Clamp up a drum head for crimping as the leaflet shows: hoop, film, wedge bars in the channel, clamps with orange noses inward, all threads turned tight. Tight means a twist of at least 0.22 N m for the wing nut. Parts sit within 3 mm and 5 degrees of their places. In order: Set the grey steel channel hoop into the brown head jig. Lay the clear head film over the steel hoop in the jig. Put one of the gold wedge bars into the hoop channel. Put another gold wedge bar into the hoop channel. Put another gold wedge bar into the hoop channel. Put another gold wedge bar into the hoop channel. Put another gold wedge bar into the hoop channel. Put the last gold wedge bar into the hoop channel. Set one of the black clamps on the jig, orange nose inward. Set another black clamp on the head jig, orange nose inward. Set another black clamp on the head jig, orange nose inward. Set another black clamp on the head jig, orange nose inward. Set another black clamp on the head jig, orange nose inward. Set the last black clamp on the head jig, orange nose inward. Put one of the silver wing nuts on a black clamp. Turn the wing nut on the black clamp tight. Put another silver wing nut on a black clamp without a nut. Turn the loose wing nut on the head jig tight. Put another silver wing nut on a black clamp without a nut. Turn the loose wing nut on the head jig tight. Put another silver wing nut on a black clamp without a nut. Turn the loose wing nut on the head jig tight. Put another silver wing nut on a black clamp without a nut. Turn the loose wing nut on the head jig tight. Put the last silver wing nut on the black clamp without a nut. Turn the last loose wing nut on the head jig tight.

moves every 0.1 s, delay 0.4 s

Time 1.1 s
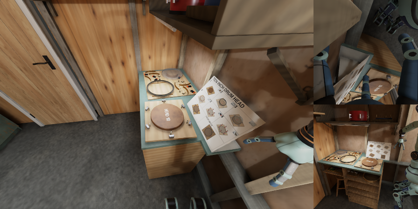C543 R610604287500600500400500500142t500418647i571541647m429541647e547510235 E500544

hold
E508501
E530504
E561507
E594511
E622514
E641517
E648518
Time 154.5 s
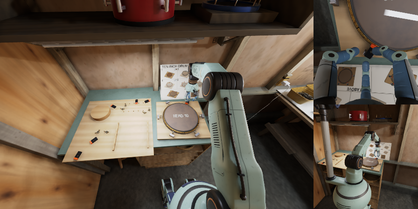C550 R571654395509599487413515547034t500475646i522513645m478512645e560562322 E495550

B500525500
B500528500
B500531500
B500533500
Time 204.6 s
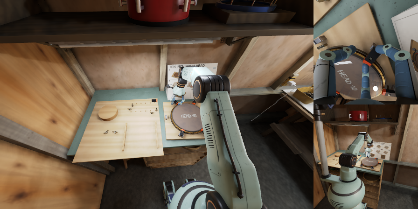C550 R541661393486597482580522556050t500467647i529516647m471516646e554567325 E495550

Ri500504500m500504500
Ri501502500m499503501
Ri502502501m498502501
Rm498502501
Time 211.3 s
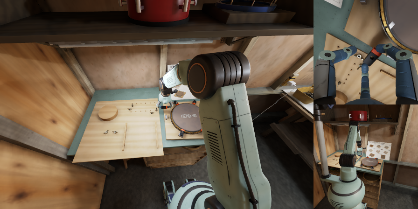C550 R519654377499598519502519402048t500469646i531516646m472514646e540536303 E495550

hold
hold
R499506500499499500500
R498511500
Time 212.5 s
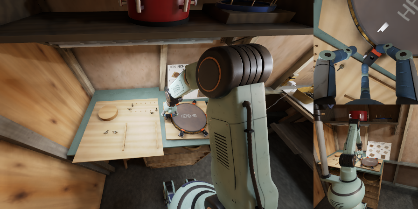C550 R526660365499598519505519402048t500469646i531516646m472514646e542532300 E495550

R499503500500500496500
R499502500t500497500i497500499m502501500
R500501500500500499500t500492501i502503500m496505501
Rt500490501i505505501m492507501
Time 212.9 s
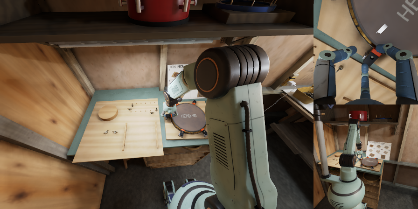C550 R526661365504598519506519402048t500469646i531515646m472514646e541533300 E495550

Rt500492500i506505500m492507500
Rt500495500i506505500m494504500
Rt500498500i505504500m498502500
Ri503503500
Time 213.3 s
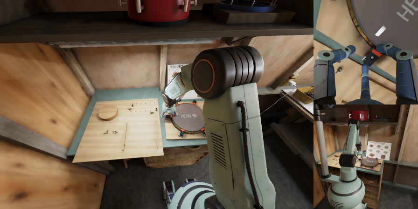C550 R525662365506598519507519402057t500463647i532517646m469517647e540533300 E495550

hold
R500500500
R500499500i501502501
R500496500
R500492500i499499500
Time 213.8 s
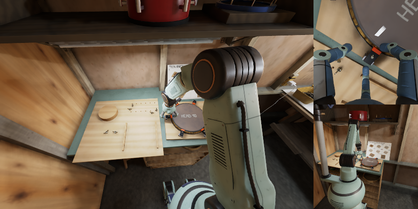C550 R525662365506598519507519402069t500458647i538522646m464522647e540533300 E495550

R500487500i498498500
R500485500
R500490500
hold
hold
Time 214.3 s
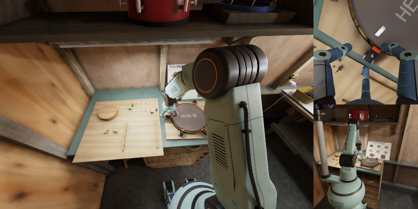C550 R525659365506598519507519402070t500458647i538523647m464522647e540532299 E495550

hold
R500489499500502500500
R501479497500507501500
R504483491500523505500
R507493485500539508500t500506500i495497500m505497500
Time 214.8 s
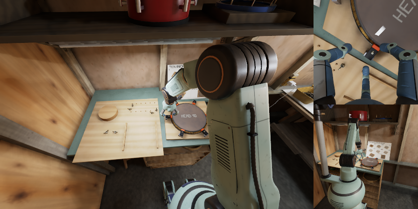C550 R525656365506598519507519402068t500458647i537521647m464522647e541530297 E495550

R508499482499547509500t500512500i490494500m510494500
R508503481499550509500t500512500i489494500m510494500
R508504481499551508500t500501500i498498500m502498500
R508504480498552507500t500505499i493496498m506496498
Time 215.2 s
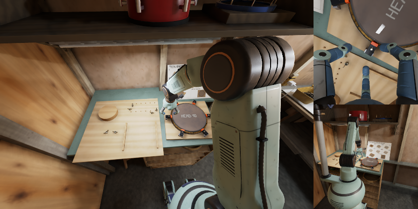C550 R526650363506598519490519402068t500458647i537521647m464522647e542527293 E495550

R508504480498552507500t500502499i498499499m502499499
R509504480498553506500t500507499i493496498m506496498
R509505480498552505500t500505499i494497499m506497499
R508505480499552505500t500499501i500500501m500500501
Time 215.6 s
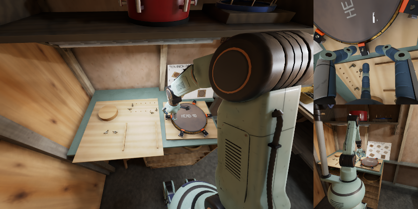C550 R530650355504599514424512436047t500469647i527516647m472516647e544524290 E495550

R508504480499552505500t500502500i497498500m503498500
R509504480498552504500t500498501i503501501m498501501
R509504479498552503500
R509504479498552503500m498501501
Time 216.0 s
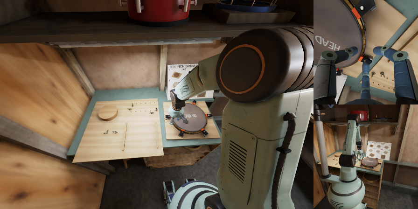C550 R533652346503600509400502509037t500473646i522513645m477513645e546522288 E495550

R509504479498552502500
R509505479498552502500
R508504480499550501500
R507504482498547501500
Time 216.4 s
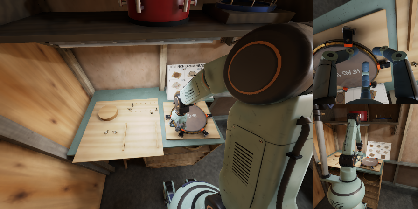C550 R538654336501600505445497583038t500472646i523513646m477513646e549520284 E495550

R505503486498535501500
R504502491499523500500
R502501496500512500500
hold
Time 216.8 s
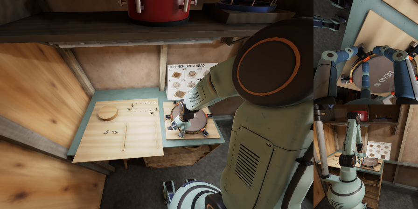C550 R542656327501600502519498598039t500472646i524514646m476514646e550519282 E495550

R500500500
hold
R500501500
R500505500
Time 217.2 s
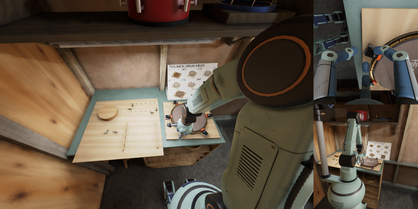C550 R543657323500600500547500588039t500472646i524514646m476514646e551518282 E495550

R499510499
R499513499
R499512500
R500507500
hold
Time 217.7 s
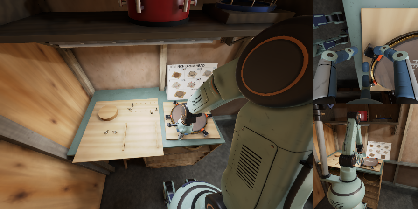C550 R543658323500600500547500588039t500472646i524514646m476514646e550519283 E495550

hold
Rt500505500i496498500m504498500
hold
Rt500505500m504498500
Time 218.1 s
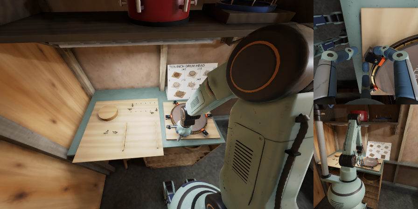C550 R543663323500600500547500588039t500472646i524514646m476514646e550521287 E495550

Rt500501500i499500500
Rt500504498i495497498m506497497
Rt500501500i499499500m502499500
Rt500504499i495497498m505497498
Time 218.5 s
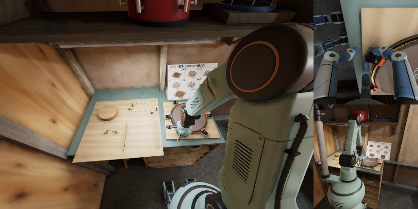C550 R543663323500600500547500588032t500476646i521512646m479512647e550521287 E495550

Rt500506498i493496497m507496497
Rt500507497i491495496m508495496
Rt500497501i503502502m497502502
Rm496504502
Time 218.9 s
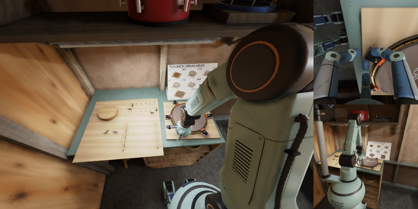C550 R543663323500600500547500588025t500479646i518510645m483510646e550521287 E495550

Rt500494503i506504504m495505503
Rt500492501i508505501m492506501
Rm494503500
hold
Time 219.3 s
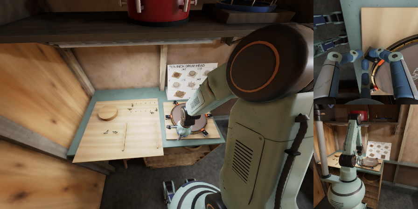C550 R543663323500600500547500588020t500482645i515509645m484509645e550521287 E495550

Rt500498500m499500500
hold
hold
R500499500
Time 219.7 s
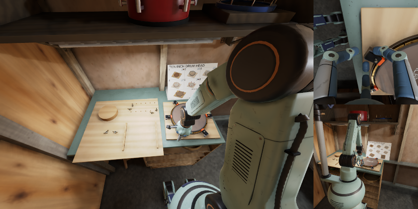C550 R543663323500600500547500588038t500474646i523513646m476514647e550521287 E495550

R500496500
R500492500
R500489500
R500487500500500499500
R500491500
R500497500500500500500
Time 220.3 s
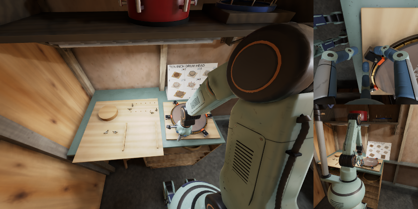C550 R543662323500600500547500588040t500472646i525514646m476514647e550521286 E495550

hold
hold
R504495505500494500500
R509490513500486500500t500506500i495497500m506497500
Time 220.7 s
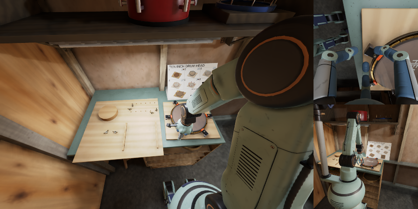C550 R543657323500600501547499588040t500472646i525514646m476514647e550518282 E495550

R517492525500473500500t500512500i490494500m511494500
R525496536500460500500t500512500i490494500m511494500
R529498542500454500500t500505500i491495500m505497499
R530498544500451500500t500504500i496497500m504497499
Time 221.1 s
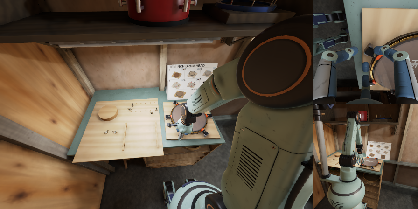C550 R544656325500600501541499591040t500472646i525514646m476514647e551518281 E495550

R530499543500449500500t500502499i498499499m503498498
R530500541500448500500t500506498i495497497m508496497
R529501540501448500500t500501499i497499499m502499499
R528501540501449500500t500503499i494497498m504498498
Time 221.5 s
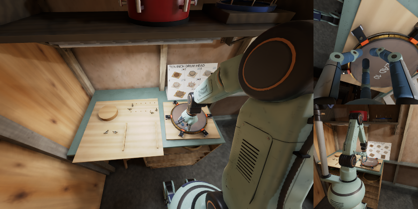C550 R553654338500600500491500600017t500484647i515509647m486509647e555521286 E495550

R528502540501450500500t500497502i503502502m497502502
R528503539501449500500t500501500i499500500m501499500
R528504539501448500500t500504498i496497498m505497498
R527504538501450500500t500499500i501501501m498501501
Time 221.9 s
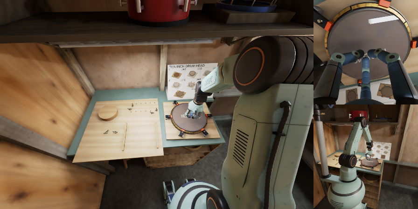C550 R566654357499600500424500565007t500488645i511506645m491506645e560528297 E495550

R525505537501452500500
R523506533501456499500
R517505525501466499500t500499501i502501501
R512503516501477500500
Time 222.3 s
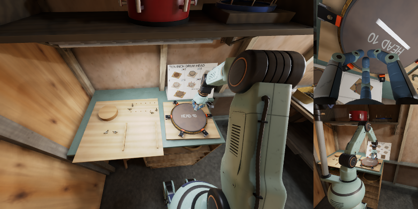C550 R580655376499600500401499484003t500489645i508505644m492505644e568542309 E495550

R506501507501489500500
hold
hold
R499500500500500500500
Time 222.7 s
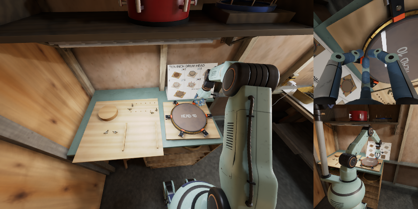C550 R588657388500600500424500435011t500486646i511507646m488507646e572550315 E495550

hold
R500505500
R502513499
R502516498
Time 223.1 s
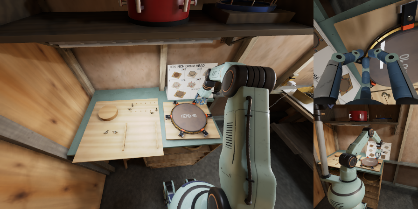C550 R590657390500600500431500428011t500486647i512507646m488507646e573552316 E495550

R501514498
R499508498
R498504498
R498501498
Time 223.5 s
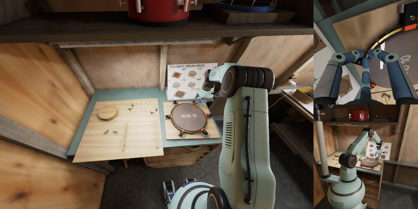C550 R590660390500600500431500428011t500486647i512507646m488507646e573553317 E495550

R498500498
hold
hold
R501498501
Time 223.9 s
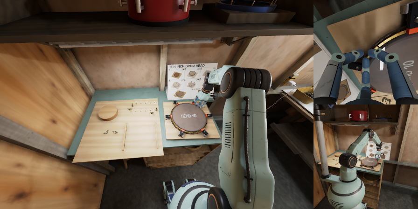C550 R590664389500600500431500428011t500486647i512507646m488507646e573555317 E495550

R502494502
R503489503t500493500i507504500m494504500
R503483503
R502484502
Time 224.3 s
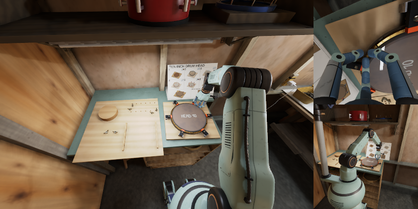C550 R590664388500600500431500428011t500486647i512507646m488507646e573554317 E495550

hold
R500499500
hold
hold
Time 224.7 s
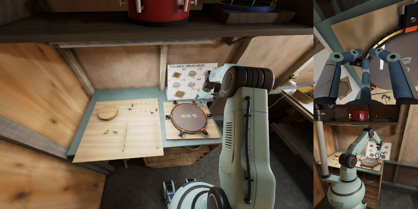C550 R591659389500600500431500428020t500481647i516509646m485509646e573553316 E495550

R502495491500508500500
R505490479500518500500t500504500i496498500m503498500
R509491460500532500500t500508497i490494496m509494496
R513497445500545500500t500503500i497498500m503498500
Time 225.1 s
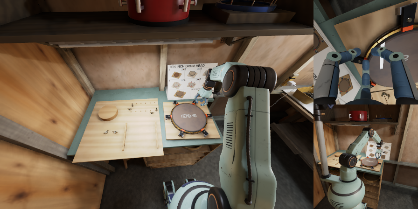C550 R591657390500600500431500428026t500479647i518511647m482511646e573552316 E495550

R514503439499551500500t500509496i488493494m512493494
R514506441499550500500t500498501i502501501m497502501
R511506455499539500500t500498501i503502502m497502502
R507505470499527500500
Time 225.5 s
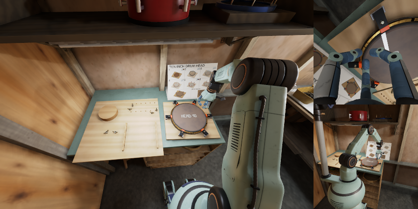C550 R594654377500600501409500458015t500484645i513508645m487508645e574544310 E495550

R503503485499514500500
R501501495
hold
hold
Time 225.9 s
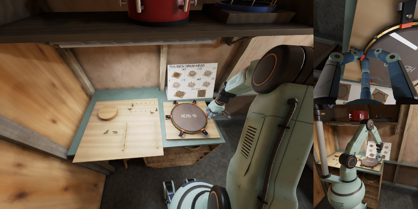C550 R600657354500600501403499526016t500484646i514508646m486508646e576532298 E495550

R501507501
R501513501500499500500
R501515501
R500513501500499500500
R500509500
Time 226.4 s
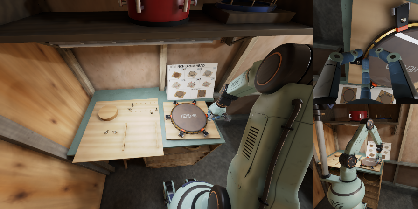C550 R600657352500600500404500529017t500483646i515509647m485509646e576531297 E495550

R500505500
R500503500
hold
hold
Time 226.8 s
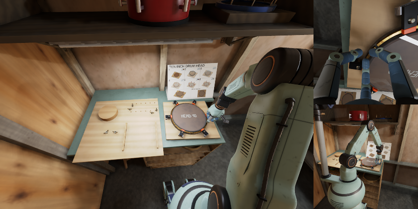C550 R600663353499600500404499528018t500483646i515509647m485509646e577535301 E495550

R499501498500501500500
R499501496500503500500
hold
hold
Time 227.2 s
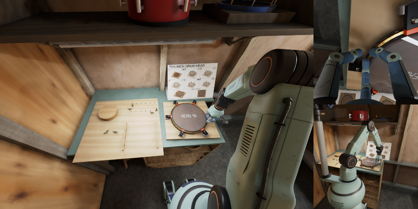C550 R600664353500600500404499528017t500483646i514509647m485509646e577535301 E495550

R500498499
R500495499i501500500
R500486500
R500480501
